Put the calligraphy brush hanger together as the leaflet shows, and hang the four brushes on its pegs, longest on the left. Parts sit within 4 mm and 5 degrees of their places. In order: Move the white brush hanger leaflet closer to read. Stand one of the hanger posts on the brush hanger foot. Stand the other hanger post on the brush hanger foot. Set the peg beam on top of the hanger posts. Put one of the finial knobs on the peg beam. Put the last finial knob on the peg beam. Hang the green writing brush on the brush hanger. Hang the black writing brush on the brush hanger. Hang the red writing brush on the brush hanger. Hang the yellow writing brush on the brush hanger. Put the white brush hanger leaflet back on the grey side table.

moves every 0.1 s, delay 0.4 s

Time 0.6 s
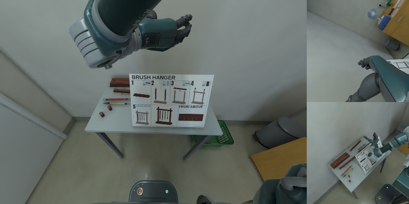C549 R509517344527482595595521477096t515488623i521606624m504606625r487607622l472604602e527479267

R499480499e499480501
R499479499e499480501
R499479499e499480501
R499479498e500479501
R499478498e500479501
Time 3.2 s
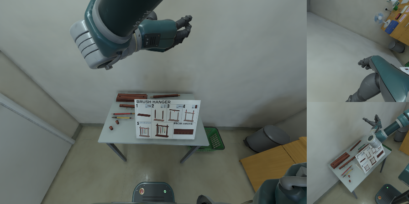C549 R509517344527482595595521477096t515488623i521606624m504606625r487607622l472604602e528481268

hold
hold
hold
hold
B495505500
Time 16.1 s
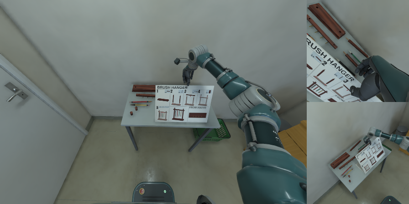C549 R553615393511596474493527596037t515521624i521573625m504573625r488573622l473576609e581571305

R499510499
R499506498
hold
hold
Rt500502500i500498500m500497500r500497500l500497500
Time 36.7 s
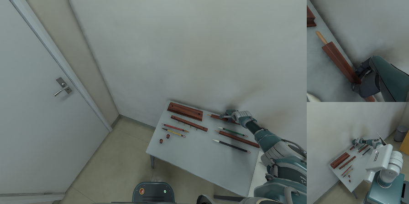C549 R645678360524597500520495598016t515528625i521559626m505558626r487555621l472555610e609594263

R474475495506502518500
R474476498506501518500e507488489
R474476501506501519500
R474476503506501519500
R474477505506501518500
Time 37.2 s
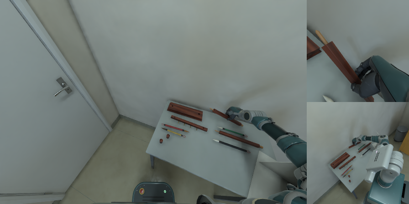C548 R634664357495599511525490596015t515528624i521559626m504558626r487554621l472555610e616585252

R474478506506501518500
R476478508506501518500
R476479510506500518500
R476480512506500518500
R477480512507500518500
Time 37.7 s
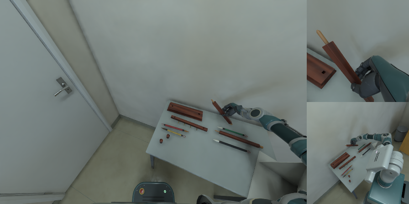C548 R620652359464591522530489595015t515528624i521559626m504558626r487554621l472555610e618582248

R477482512507500518500
R478484512507500518500
R478487513507500518500
R479490512507500517500
R482496510507500516500
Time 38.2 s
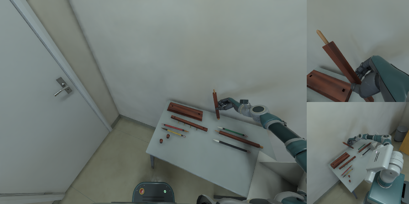C549 R608641365437571531534489593015t515528624i521559626m504558626r487554621l472555610e616589248

R484501508507500515500
R488508505506500513500
R492513502504501511500e478526511
R495515500502501507500
R497513499501500503500
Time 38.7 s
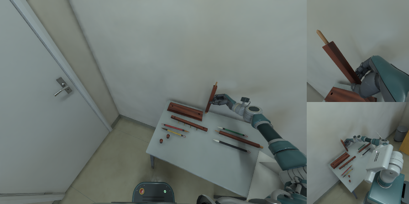C549 R598635372419544538537489592015t515528624i521559626m504558626r487554621l472555610e608602253

R499506499
hold
hold
hold
hold
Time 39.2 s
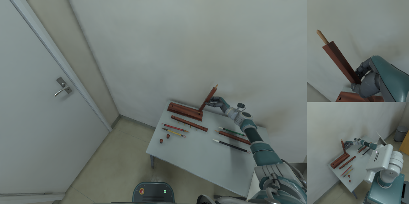C549 R595642373414530541540489591015t515528624i521559626m504558626r487554621l472555610e601611256

Rt500514496m500495497
R499499498
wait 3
R499498499499501497500
R500497499498501496500
R500499498499501496500
R500501499499501497500
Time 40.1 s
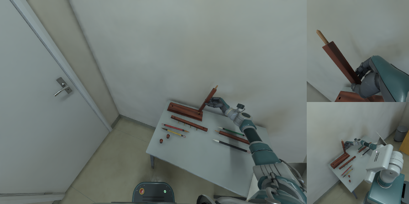C549 R595642373414531541539489591015t515528624i521559626m504558625r487554621l472555610e601611256

R499501499
hold
hold
R498500499
R498501498
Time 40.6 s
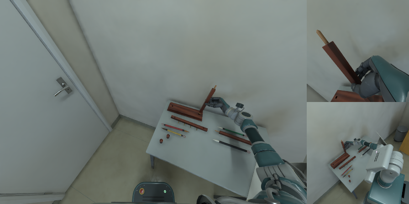C549 R595643373417536541540489591015t515528624i521559626m504558625r487554621l472555610e602609255

R498503498
R498505499
R498506499
R499505499
R499503498
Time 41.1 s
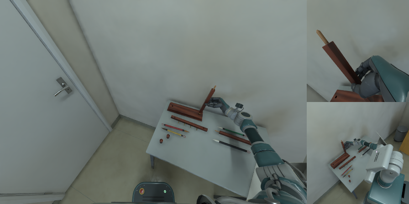C549 R595644373417536541540489591015t515528624i521559626m504558625r487554621l472555610e602610255

hold
hold
hold
R499503499
R499508499
